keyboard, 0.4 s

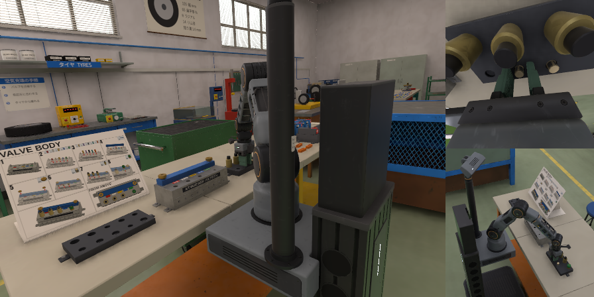R 85 370 1167, 0 100 1, 67 -1 75, 27. Base. Camera 1262, -2 24 97, 100 7 0

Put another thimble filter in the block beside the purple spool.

> x27
